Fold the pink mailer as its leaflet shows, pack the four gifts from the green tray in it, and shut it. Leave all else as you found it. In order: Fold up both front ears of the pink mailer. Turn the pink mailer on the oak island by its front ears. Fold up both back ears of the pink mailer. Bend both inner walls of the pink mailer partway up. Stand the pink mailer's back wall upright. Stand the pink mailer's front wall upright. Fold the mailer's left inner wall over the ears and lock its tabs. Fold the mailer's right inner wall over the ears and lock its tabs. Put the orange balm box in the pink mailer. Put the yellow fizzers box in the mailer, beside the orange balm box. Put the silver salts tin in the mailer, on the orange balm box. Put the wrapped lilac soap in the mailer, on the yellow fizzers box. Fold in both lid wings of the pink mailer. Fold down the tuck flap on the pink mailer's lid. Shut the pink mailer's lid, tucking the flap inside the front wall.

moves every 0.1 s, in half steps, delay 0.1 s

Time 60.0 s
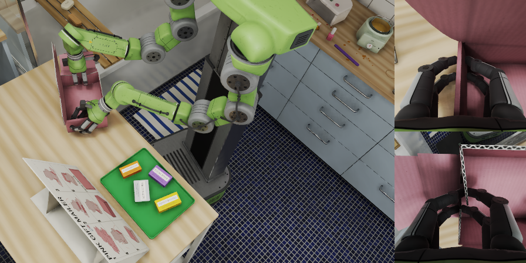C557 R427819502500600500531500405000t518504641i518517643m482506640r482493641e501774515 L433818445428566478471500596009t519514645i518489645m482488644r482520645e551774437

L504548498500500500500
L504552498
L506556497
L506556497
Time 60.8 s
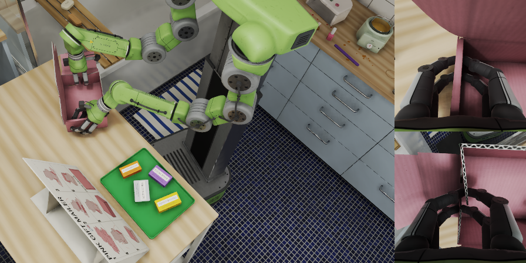C557 R428819502500600500531500405000t519504641i518517643m482506640r482493641e501774515 L433821445431569478470501595005t519509644i518488645m482487645r482511642e549774438

hold
hold
R496502498 L504534496501502508500
L502524498500502504500
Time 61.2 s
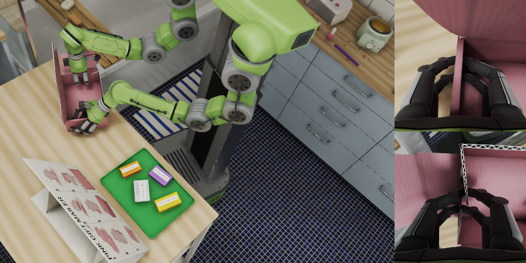C557 R428819502500600500531500405000t519504641i518517643m482506640r482493641e501775515 L433821445432569477469501595005t519510644i518489645m482488645r482511642e549774438

L500512498500502504500
R498500496 L500502498500500504500
R501498486500498500500 L505498489500498504500
R504496474500494500500 L512496479500498504500t499494498i500511495m500512495
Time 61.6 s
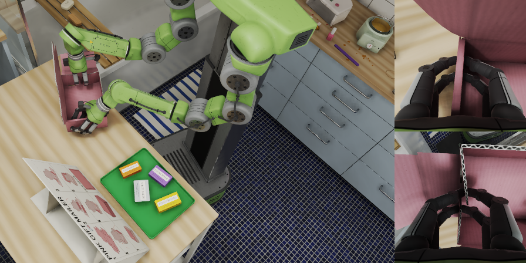C557 R428819502500600500532500405000t519504641i518517643m482506640r482493641e501775515 L433821445433570476468501595005t519511644i518490645m482489645r482512642e549774438

R508494461500492500500 L523496466500494504500
R514496455500492500500 L530496459500492504500
R517496444500490502500 L538498450500490504500
R516498438500488500500 L541498446500488504500
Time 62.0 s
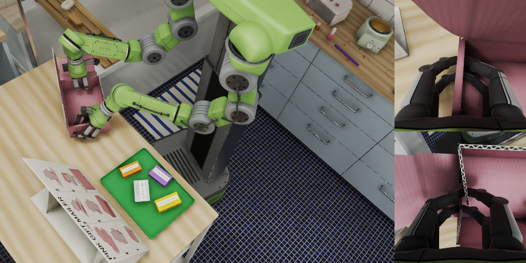C557 R429818494500600500537500407000t519504641i518517643m482506640r482492641e502774514 L437820437434570473463501593005t518512644i518491645m482490645r482512642e553774437

R516498432500486500500 L543498440500486502500
R516500428500486500500 L545500438500486502500
R518500428498486500500 L543500438500486502500
R518500434498486498500 L541498442500486502500
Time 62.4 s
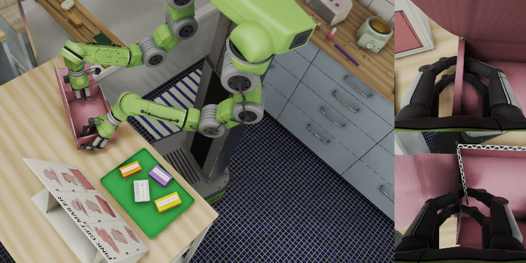C557 R432818480499600501546501411000t519504641i518517643m482506640r482492641e501774511 L446820425437570467455501589005t518511644i518490645m482490645r482512642e561775434

R515500442498488500500 L537498448500488502500
R513500449500490500500 L532498457500490502500
R512502459500492500500 L527502465498492502500t501492497i500510496m500510496r500498500
R509504467500494500500 L522504472498494502500
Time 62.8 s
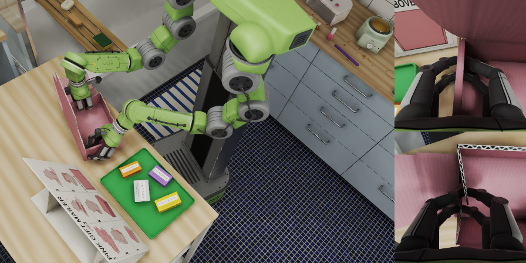C557 R435818470499600500553501415000t519504641i518517643m482506640r482492641e500774507 L452820415439570463448501586005t518511645i518491645m482490645r482512642e567775433

R506504481 L512504483500496502500
L505504493
hold
hold
Rt500508495i500491497m500493497r500507497
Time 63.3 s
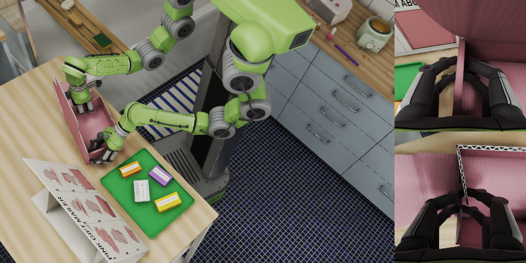C557 R436819465499600500555501416000t519504641i518517643m482506640r482492641e499774506 L455821412441570461446501584005t519511645i518490645m482489645r482512643e569775433

Rt500499500i500499500m500499500r500501500 L500506500
Ri500501500m500501500r500499500 L500506500500500502500
Rt500499500i500501500m500502500r500499500 L500506500
Rt500499500i500502500m500502500r500498500 L498508500500500500500
Rt500498500i500503500m500503500r500498500
Rt500482502i500512502m500512503r500487503 L498508500
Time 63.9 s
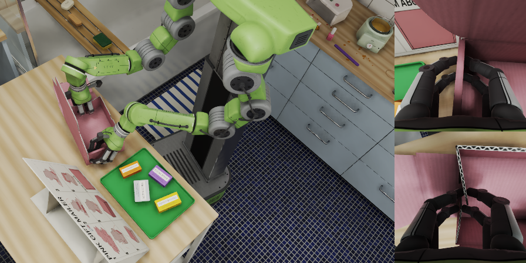C557 R436819465499600500555501416002t518501642i518519643m482508641r482490641e499774506 L455821412441571461446501584005t519511645i518490645m482489645r482511643e569775433

R502494500t500476503i500513503m500515504r500484504
R507458509t500480504i500510503m500513505
R512422519500496500500t500489502i500504501m500507503r500492502
R512414525498484500500i500499501r500498502
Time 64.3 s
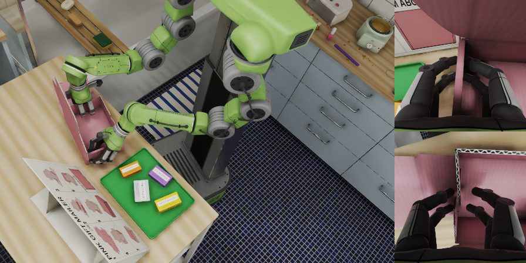C557 R436818466500600500555501416031t518482645i518530645m482520644r482478644e499773506 L455821412441571461446501584005t519511644i518490645m482489645r482511643e569775433

R509428527496468500500i500497500r500501501
R501454532494436503500i500496501
R493480535494408505500i500496500m500501500
R489494537492394505500i500496500
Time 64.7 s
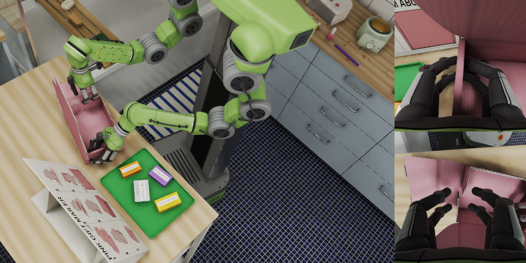C557 R438801472498600497573499432037t518476646i518529646m482524646r482475646e501766508 L455821412441571461446501584005t519511645i518490645m482489645r482511643e568775433

R487498535490392505500
R487498535491396507500i500498500
R485502534493400509500
R481504532493400513500
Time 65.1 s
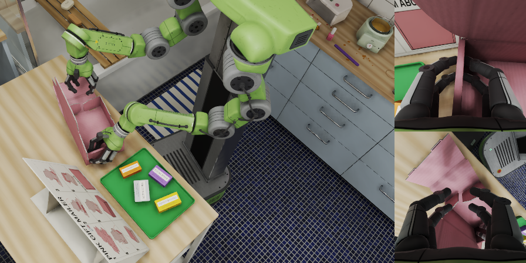C557 R435801479499599490600501500034t518476646i518526646m482525646r482475646e503763512 L455821412441571461446501584005t519511644i518490645m482489645r482511643e568775433

R479508530493400515500
R476508528493400517500
R474510528493396517500
R474510528491394517500
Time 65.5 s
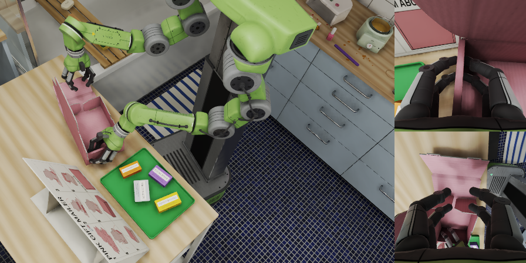C557 R431802485499599484576511564033t518476646i518525647m482525646r482475646e503761514 L455821412441571461446501584005t519511644i518490645m482489645r482511643e568775433

R474510528491392517500
R474510526492394519500
R474510526492396519500e476470506 Le500504500
R474512528491400517500
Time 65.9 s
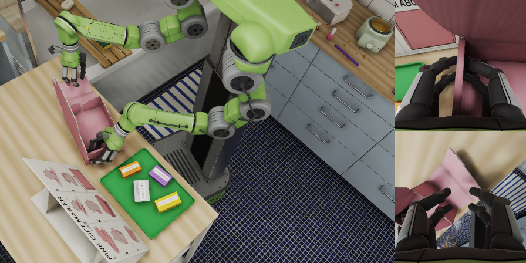C557 R426804490502598478509521597033t518476646i518525647m482525646r482475646e499758515 L455821412441571461446501584005t519511644i518490645m482489645r482511643e568775433

R474510526493410515500
R486508517495444511500
hold
hold
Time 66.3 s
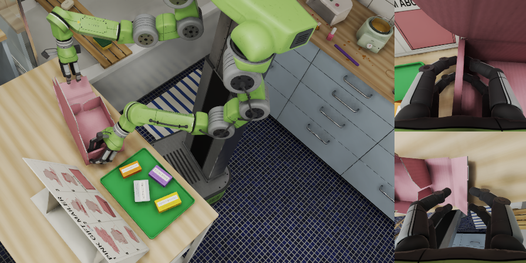C557 R421806495506597476452524584033t518476646i518525647m482525646r482475646e493753516 L455821412441571461446501584004t519511644i518490645m482489645r482511643e569775433

hold
R502528500502500498500
R504556500504500496500
R509564491503500494500
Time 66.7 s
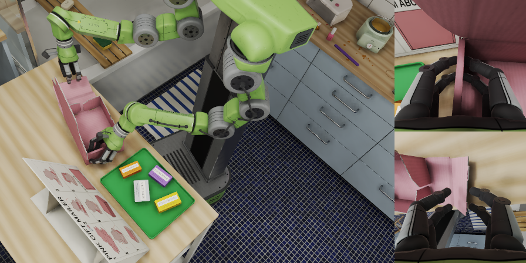C557 R421808496506597476451524584033t518476646i518525647m482525646r482475646e494754516 L455821412441571461446501584005t519511645i518490645m482489645r482511643e568775433

R512554479504500496500
R521542464504500496500
R528528453502500496500
R526516455
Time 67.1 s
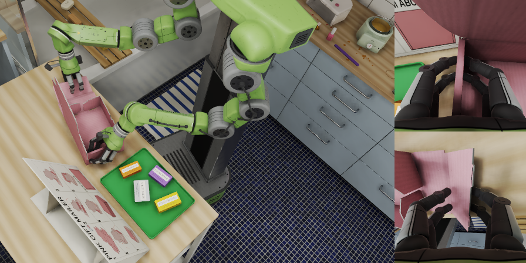C557 R424820492511597479451524584033t518476646i518525647m482525646r482475646e493758515 L455821412441571461446501584005t519511644i518490645m482489645r482511643e568775433

R521508464500500498500
R517504470
R516504474
R512502481i500499500
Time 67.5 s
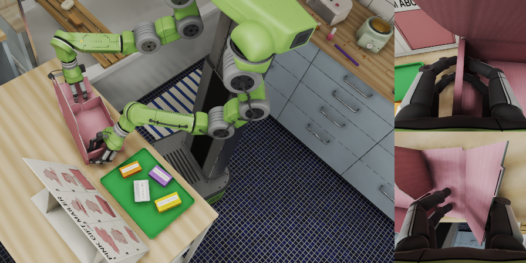C557 R428822484512597479452524584034t518476646i518526647m482526646r482475646e496759513 L455821412441571461446501584005t519511644i518490645m482489645r482511643e568775433

R509500485t500499501i500497500m500497500
R507494489i500494500m500494500
R507482491i500492499m500492499
R507468491i500490499m500490499
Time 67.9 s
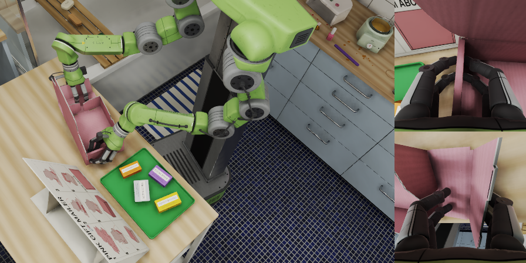C557 R429821482512597479452524584040t519475647i518531647m482531647r482475646e497759513 L455821412441571461446502584004t519511644i518490645m482489645r482511643e568775433

R509456487500500500500i500489498m500489498
R512448479i500489498m500489499
R517444468i500489497m500489498
R524446458i500490498m500490498
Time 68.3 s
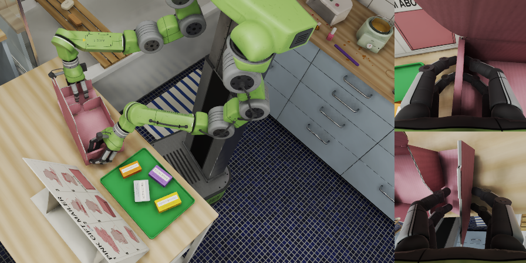C557 R431814480511597480452523585037t519475647i518528647m482528647r482475646e498757512 L454821412441571461446501584004t519511644i518490645m482489645r482511643e569775433

R531456447i500491498m500491498
R533472443
R528482451498500498500m500496499
R506474495494500505500i500499500m500499500
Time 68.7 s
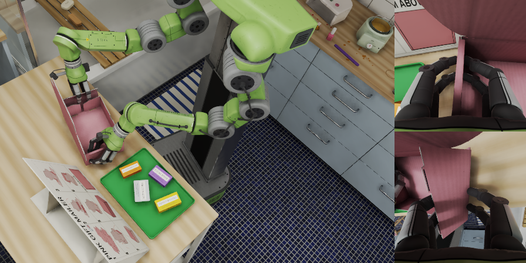C557 R436804471511597480452523585029t519475647i518520645m482519645r482475646e500754511 L455821411441571461446501584005t519511644i518490645m482489645r482511643e568775433

R480462544491500511500i500501501m500501501e512502517
R462456572489500515500i500503501m500502501e504500520
R455462574493500513500i500505501m500503501e493500517 Le500498500
R442474570497500512500i500505501m500504501 Lt499492496i500509496
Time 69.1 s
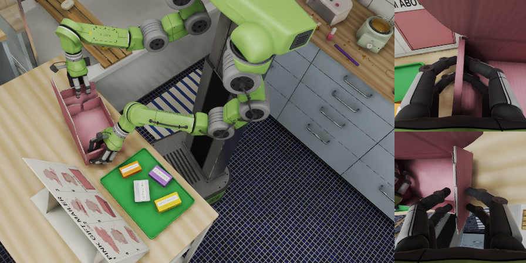C557 R433798476505597475450524583029t519475647i518520646m482520646r482475646e502754513 L455821411441571461446501584005t519511644i518490645m482489645r482511643e568776433

R432490564499500510500m500504500
R427502563501500508500
R431502557501500508500m500502500
R457502538
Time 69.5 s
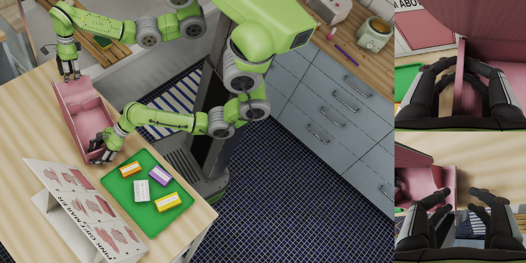C557 R420795489498596473449522583033t519475647i518524647m482524646r482475646e495753515 L454821411441571461446501584005t518511644i518490645m482489645r482511643e568775433

R483500516
R500498502502502502500 L502508500
hold
hold
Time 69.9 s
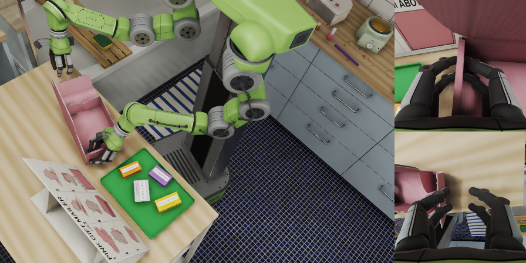C557 R414795494496596473448521583033t519475647i518524647m482524647r482475646e491753516 L454821412441571461446501584005t518511644i518490645m482489645r482511643e568775433

hold
Li499509497r499498499
R498516498498500502500
R491544495498500504500
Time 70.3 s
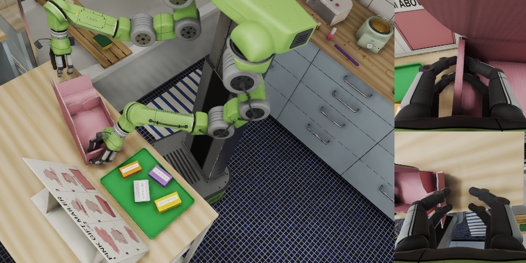C557 R414795494495596474449520583033t519475647i518524647m482524647r482475646e491753516 L454821412441571461446501584005t518511644i518490645m482489645r482511643e568775433

R495558484497500508500
R505548471493500515500
R520526458490500521500
R531500447488502527500
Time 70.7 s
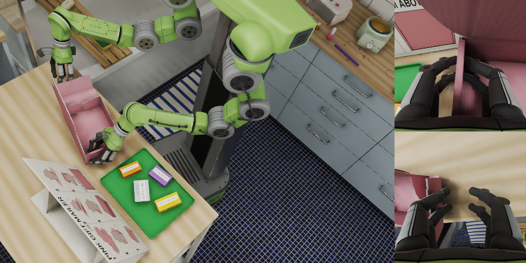C557 R413805490489595471447519583033t519475647i518524647m482524647r482475646e494758516 L454821412441571461446501584005t518511644i518490645m482489645r482511642e568775433

R539484440489502529500
R539476440488502527500
R539480440490500519500r500499501
R537488438493500513500
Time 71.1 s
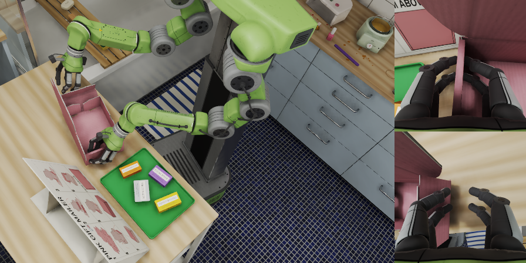C557 R419802480472589465445516582033t519475647i518524647m482524647r482476646e510764516 L454821411441570461446501584005t518511644i518490645m482489645r482511642e568775433

R533498441497500508500
R529506445
R526514451498502504500r500497501e514514505
R522522458501502506500r500496501e514520505 Le502500500
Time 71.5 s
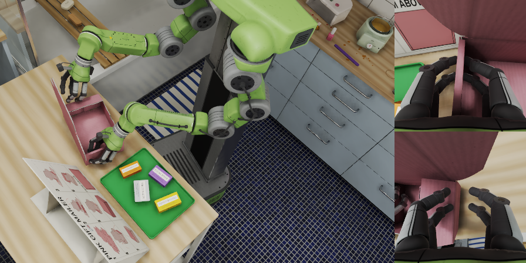C557 R426801468466586462444514582033t519475647i518524647m482524647r482477646e517766517 L454821412441570461446501584005t518511644i518490645m482489645r482511642e568775433

R517532466501502508500
R508544479503504512500r500489503 Lt500492497i499509496m499511495r499498499
R503550492503506514500r500492502 Li499509496m499510495r499498499
R500540498501506514500r500495501 Li499509496m499510496r499498499
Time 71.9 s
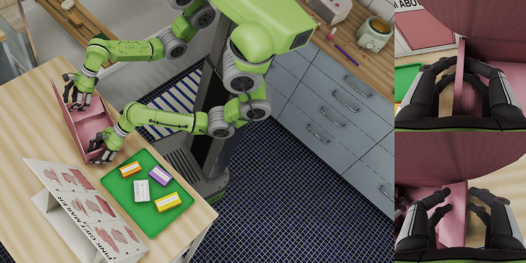C557 R429807461459584464446509583033t519475647i518524647m482524647r482473647e520769519 L454821411441571461446501584005t519511644i518490645m482489645r482511642e568775433

R498532502499504514500 Li499509497m499510496r499498499
R498528502499504514500r500501500 Li499509497m499510496r499498499
R498520502499504510500r500503500 Li499509497m499510496r499498499
R498510502501502506500r500504500 Li499509496m499510496r499498499
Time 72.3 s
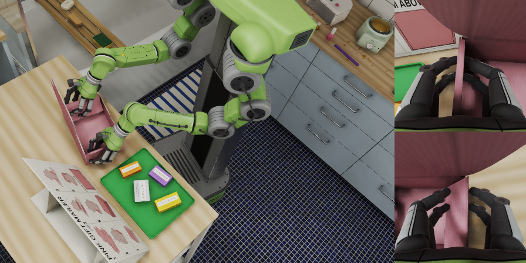C557 R429813461450579465448505585034t519475647i518525647m482525647r482470648e525772522 L454821411441570461446501584005t519511644i518491645m482489645r482511642e568775433

Rr500505500 Li499509496m499510496r499498499
Rr500505499 Li499509496m499510496r499498499
Rr500506499 Li499509496m499510496r499498499
Li499508496m499510496r499498499
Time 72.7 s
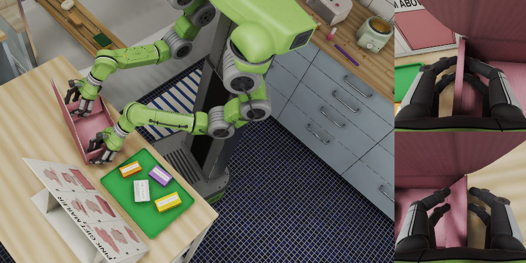C557 R429814461449579465448504585034t519475647i518525647m482525647r482471648e526772522 L454821411441570461446501584004t519511644i518491645m482490645r482511642e568775433

Rr500506499 Li499508496m499510496r499498499
R498502500t500506500i500495500m500495500r500503499 Li498508496m498510496r499498499
R496504500498500504500r500502499 Li498509497m498510496r499498499
R496506500499502506500t500506500i500495500m500495500 Li498509497m498510496r498498499
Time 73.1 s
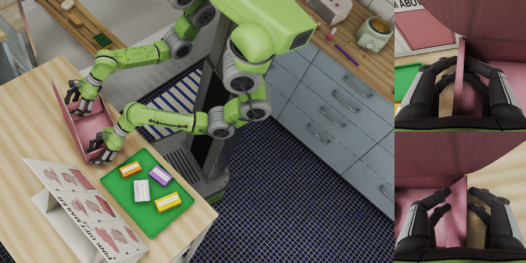C557 R428814461449579465448504585032t519476647i518524647m482524647r482472647e526772522 L454821411441571461446501584005t519511644i518490645m482490645r482511642e568775433

R496506502499502508500t500506500i500495500m500495500r500501500 Li498509497m498510496r498498499
R496508502499502508500t500506500i500495500m500495500r500501500 Li498509496m498510495r498498499
R496508500497502508500t500506500i500495500m500495500 Lt501491496i498509496m498510495r498498499
R496508500497502508500t500501500i500495500m500495500 Li498509496m498510495r498498499
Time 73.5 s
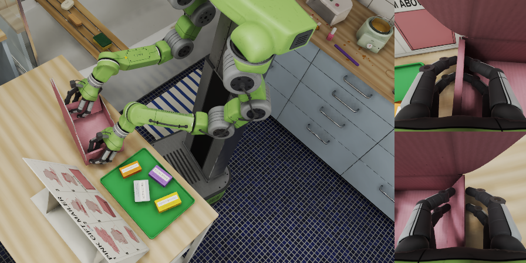C557 R427815461444575465449503586017t519484647i518517647m482517647r482472647e527773523 L454821411441570461446501584005t519511644i518491645m482490645r482511642e568775433

R496508500499502508500i500494500m500499500 Li498509496m498510496r498498499
R494510501499502506500t500506498i500495498m500495498r500507499 Li498509496m498510496r498498499
R494510501499502506500t500512496i500490496m500489496r500513497 Li498509496m498510496r498498499
R494512501499502506500t500515494i500485493m500484493r500519494 Li498509496m498510496r498498499
